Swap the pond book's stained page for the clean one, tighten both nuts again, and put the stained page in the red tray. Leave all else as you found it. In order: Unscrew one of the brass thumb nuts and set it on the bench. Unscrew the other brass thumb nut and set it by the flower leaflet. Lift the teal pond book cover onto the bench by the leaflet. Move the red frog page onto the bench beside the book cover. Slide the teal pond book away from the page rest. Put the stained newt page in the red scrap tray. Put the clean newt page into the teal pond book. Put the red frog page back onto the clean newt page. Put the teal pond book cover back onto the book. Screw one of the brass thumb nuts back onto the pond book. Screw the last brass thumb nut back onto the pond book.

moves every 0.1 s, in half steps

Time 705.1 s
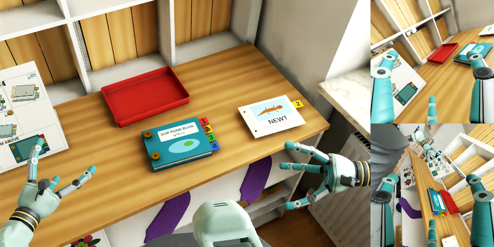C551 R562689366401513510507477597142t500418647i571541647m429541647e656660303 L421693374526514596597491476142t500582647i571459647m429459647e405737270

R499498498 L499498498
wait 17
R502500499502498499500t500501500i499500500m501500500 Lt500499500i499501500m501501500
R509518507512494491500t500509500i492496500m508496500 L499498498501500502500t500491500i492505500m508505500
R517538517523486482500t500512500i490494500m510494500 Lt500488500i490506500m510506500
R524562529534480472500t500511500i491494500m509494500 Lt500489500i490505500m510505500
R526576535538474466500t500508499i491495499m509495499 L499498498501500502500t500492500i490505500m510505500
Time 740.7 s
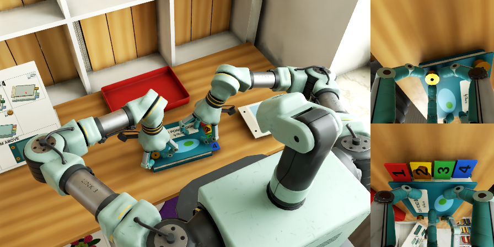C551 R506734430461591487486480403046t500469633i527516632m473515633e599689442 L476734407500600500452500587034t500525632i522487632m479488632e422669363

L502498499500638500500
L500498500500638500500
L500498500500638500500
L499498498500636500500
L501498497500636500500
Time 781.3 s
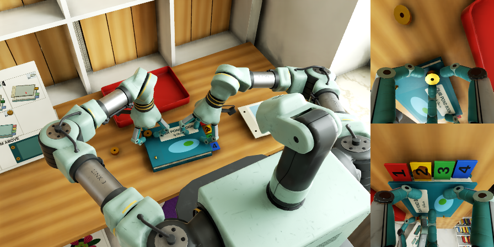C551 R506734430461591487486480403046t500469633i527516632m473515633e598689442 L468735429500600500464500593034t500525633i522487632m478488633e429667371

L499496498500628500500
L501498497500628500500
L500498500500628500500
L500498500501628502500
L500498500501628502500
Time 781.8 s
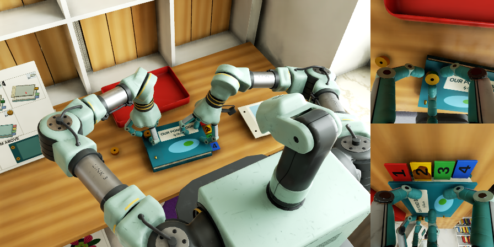C551 R506734430461591487486480403046t500469633i527516632m473515633e598689442 L468734429500600501557500582034t500525633i522487632m478488633e429661372

L501498497500626500500
Ri502500501 L501498497498626501500
L499496498498628501500
L499496498500628500500
L499498498500628500500
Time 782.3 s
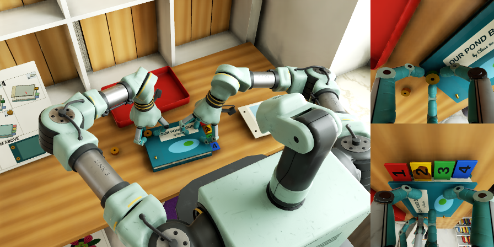C551 R506734430461591487486480403046t500469633i527516632m473515633e598689442 L468734429500600500600500501034t500525633i522487632m478488633e431656373

L501498497500628500500
L502498499500628500500
L502498499500622500500
L501498497500586500500
L499498498
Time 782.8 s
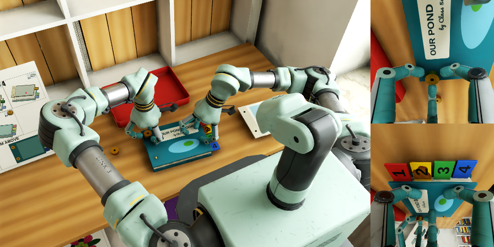C551 R506734430461591487486480403046t500469633i527516632m473515633e598689442 L469735429500600500569500428034t500525633i522487632m478488633e432653373

Ri502500502
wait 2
L501498497500498500500t500496500i497502500m504502500
L499498498500496500500t500495500i496503500m505503500
L499498498500496500500t500495500
Ri502500501 L499498498500488500500t500496500i496502500m503502500
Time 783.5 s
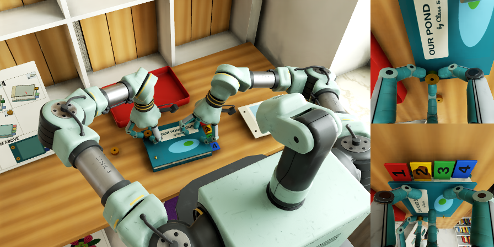C551 R506734430461591487486480403046t500469633i527516633m473515633e598689442 L468735429500600500567500426026t500521633i519489633m482490633e432652373

L502498499500454500500t500499499i496502498m504502498e497514499
L502496499500414500500t500490493i485508489m515509488
L500498500500384500500t500483487i477513479m524514478
L501496497500374500500t500486490i481510484m520512483
L501494497502372499500t500490494i485508489m516510488
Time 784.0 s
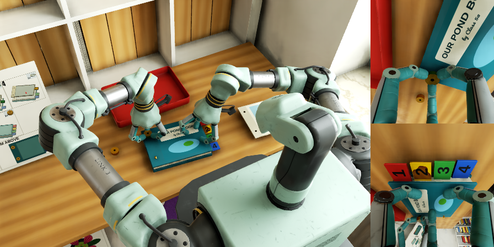C551 R506734430461591487486480403046t500469633i527516633m473515633e598689442 L468735429500600500594500467019t500518631i516492630m485491631e431656373

L501494497502372499500
L502494499502372499500i484508489
L502494499500372500500t500491494i486507490m514510489
L502494499500372500500t500492495i487506492m512509491
L500496500500372500500t500493496i489505493m511508492
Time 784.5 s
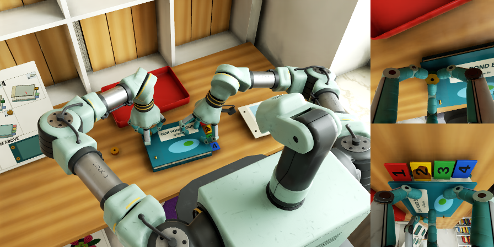C551 R506734430461591487486480403046t500469633i527515633m473515633e598689442 L468735429500600500575500566020t500519631i516492631m485491631e430660372

Ri501500501 L500496500500372500500t500494496i490504494m510507493
Re499506498 L500496500500372500500m509507493e499530498
L501496497500372500500t500495497i491504495m509507494
L499496498500372500500
L500496500500372500500i492504495m509506494
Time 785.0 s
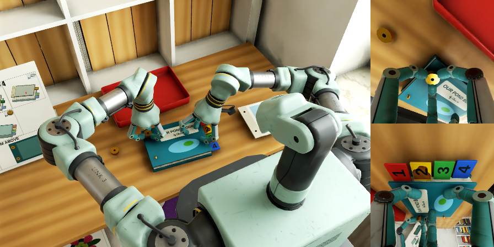C551 R506734430461591487486480403046t500469633i527515633m473515633e599689442 L468735428500600500488500599021t500519631i516491631m484491632e429665371

L500496500500370500500
L500496500500370500500
L499496498500372500500
L499496498500372500500
L499496498500372500500
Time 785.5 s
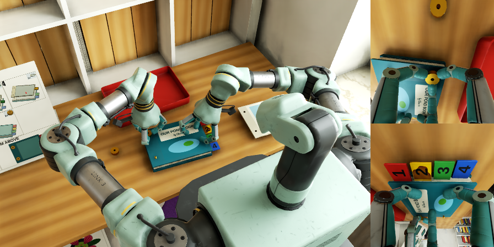C551 R506734430461591487486480403046t500469633i527516633m473515633e598689442 L469734429500600500412500547021t500519631i516491631m484491632e429671371

L499496498500372500500
L499496498500372500500e506538500
L499496498500372500500
L499496498500372500500t500495497m508507494
L499496498500372500500
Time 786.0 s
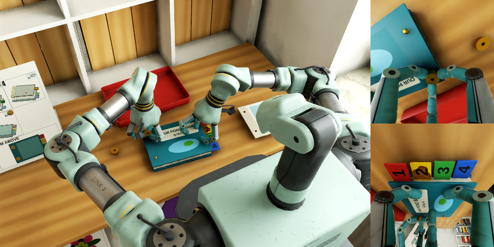C551 R506734430461591487486480403046t500469633i527516633m473515633e598689442 L469734429500600500411500454021t500519631i516491631m484491632e430679370

L501496497500372500500
L501496497502372499500
L501496497502378499500
L501496497500414500500
Rt500498502
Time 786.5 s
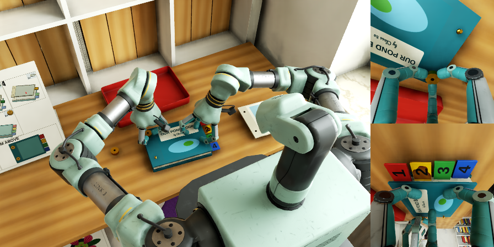C551 R506734430461591487486480403046t500469633i527516633m473515633e598689442 L468734429500600500482500402021t500519631i516491631m484491632e431685370

Lt500496498i493503496m507506495
Lt500495497i492503495m508507494
Lt500497498i495502497m505505496
Lm505504497
L501496497502502499500t500499499i499501499m502501499
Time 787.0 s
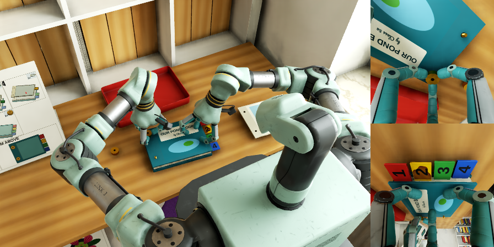C551 R506734430461591487486480403046t500469633i527516633m473515633e598689442 L469734429500600500487500401022t500520632i516491631m483491632e432685370

Ri501500500 L499496498502510499500t500501500i501500500m500499500
L499498498500548500500t500502500i502499500m499499500
L499498498500592500500t500503500i503499500m498499500
L499498498500624500500t500504500i504498500m497498500
L499498498500636500500m497498499
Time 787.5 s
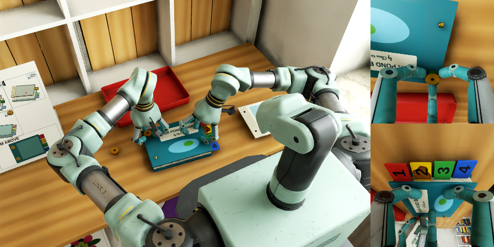C551 R506734430461591487486480403046t500470633i527516632m473515633e598689442 L468734429500600500438500422029t500524632i520489632m481489633e430682370

L499498498500638500500
L501496497500638500500m498499500
Ri501499501 L499496498500636500500t500501501m499499501
L501498497500636500500i501499501
L499498498501636502500
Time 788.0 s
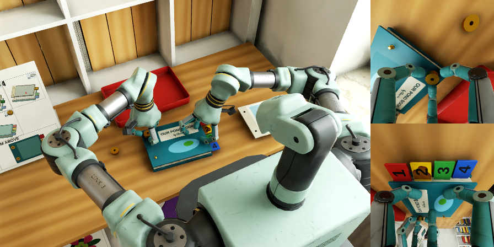C551 R506734430461591487486481403046t500470633i527516633m473515633e599689442 L468734429500600500400500503034t500525632i521488632m478488633e429674370

L502498499501638502500
L501498497501638502500e501478504
Rt500497502 L502498499498638501500
L499498498498638501500
L500496500500638500500
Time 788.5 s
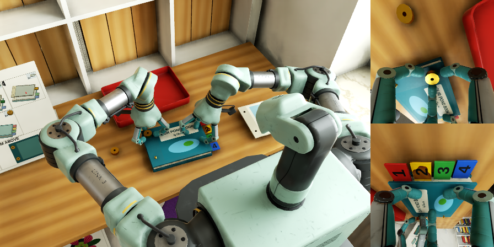C551 R506734430461591487486480403046t500469633i527516633m473515633e598689442 L468734429500600500462500592034t500526633i522488633m478488633e429667371

L499498498500636500500
L501498497500636500500
L499498498500636500500
L501496497500638500500
L499496498500638500500
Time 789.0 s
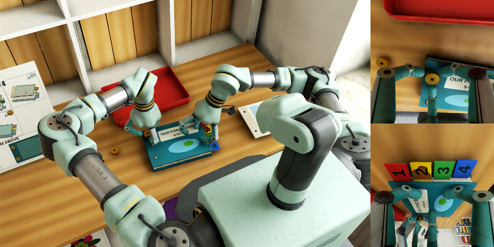C551 R506734430461591487486480403046t500469633i527515633m473515633e598689442 L469734429500600500560500580034t500526633i522487633m478488633e429661372

L501498497500638500500
L499498498500638500500
L499498498500638500500
L500496500500638500500
L502498499500636500500
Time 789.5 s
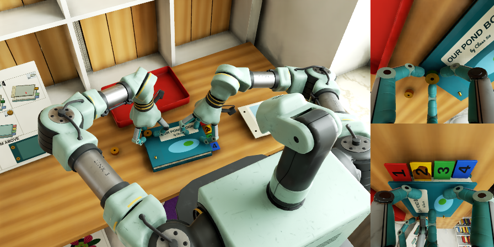C551 R506734430461591487486480403046t500469633i527515633m473515633e598689442 L468734429500600500599500489034t500526633i522487633m478488633e430656372

L502498499500636500500
L501498497500630500500
L499498498500592500500
L499498498501548502500
hold
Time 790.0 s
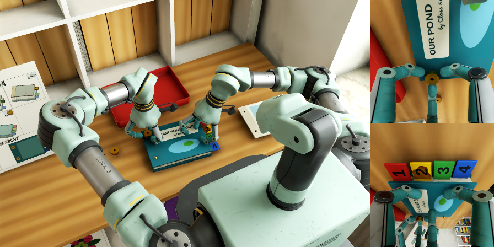C551 R506734430461591487486480403046t500469633i527515633m473515633e598689442 L468734429500600500569500427034t500526633i522487633m478488633e431652373

hold
hold
L499498498500498500500t500494500i495503500m505502500
L499498498500496500500
L499498498500494500500m505503500
L501498497500486500500t500499499i497502498m503502498
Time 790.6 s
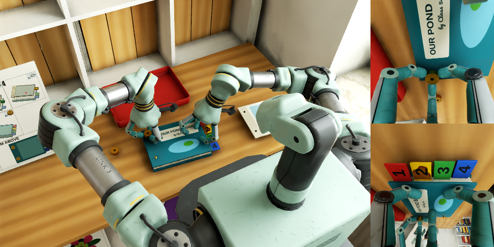C551 R506734430461591487486480403046t500469633i527515633m473515633e598689442 L468734429500600500569501428025t500520633i518490633m482490633e431652373

L501498497500450500500t500491494i486508490m513508490
L502498499499408498500t500484488i478512481m521512481
L502496499499376498500t500484489i478512481m521513482
L501494497500366500500t500487491i480511484m519512484
L501494497502364499500i480510485m519512485e496526500
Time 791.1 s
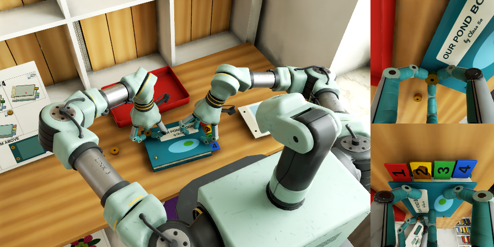C551 R506734430461591487486480403046t500469633i527515633m473515633e599689442 L468735429500600500599500484019t500518631i516492631m485491630e431655373

L501494497503362501500t500488493i482509487m517511487
L500494500502362499500t500490494i483508489m515510489
L500494500500362500500t500491494i485507490m513509490
L500494500500364500500t500492495i486506491m512508492
L499496498500362500500t500494496i488505493m510507493
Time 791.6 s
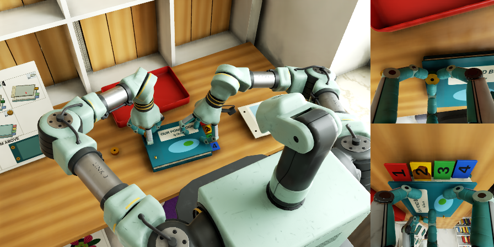C551 R506734430461591487486480403046t500469633i527515633m473515633e599689442 L468734429500600500565500576020t500518631i516492631m485491631e430660372

L499496498500362500500i490504494m509506494
L501496497500362500500t500495497m508506494
L500496500500364500500i491504495m508505495
L502496499500364500500t500495497e499536496
L500496500500362500500m508505495
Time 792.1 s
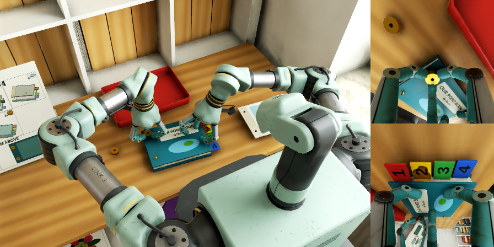C551 R506734430461591487486480403046t500469633i527515633m473515633e599689442 L468734429500600500468500595021t500519631i516491632m484491632e429666371

L499496498500362500500
L499496498500362500500i492503495
L501496497500364500500
L501496497500364500500
L501496497500362500500
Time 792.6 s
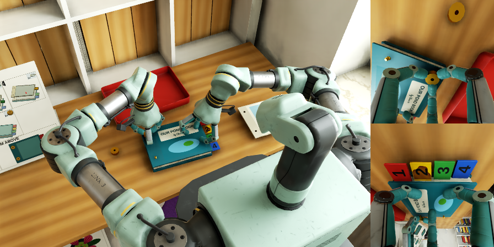C551 R506734430461591487486480403046t500469633i527515633m473515633e598689442 L468734429500600500402500521021t500519631i516491632m484491632e429673371

L501498497500362500500
Ri501500500 L501500497500362500500i491505494m509506494
L499500498500364500500
L499498498500364500500
L499498498500364500500
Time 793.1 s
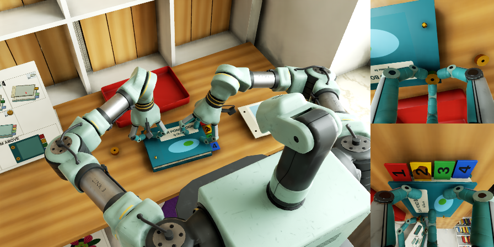C551 R506734430461591487486480403046t500469633i527516632m473515633e598689442 L468734429500600500432500426021t500519631i516491631m484491632e430680370

Ri500500501 L501496497502370499500
L501492497502408499500
L501488497
L501482497500488500500
L499478498t500497498i494503497m506503496
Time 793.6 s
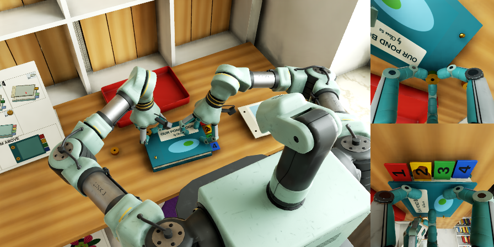C551 R506734430461591487486480403046t500469633i527515633m473515633e599689442 L468733428500600500487500401021t500519631i516491631m484491632e431684370

L500470500
L500468500
L502474499t500495498i493503496m507504496
L501486497i493504495m508504495
Lt500495497i492504495
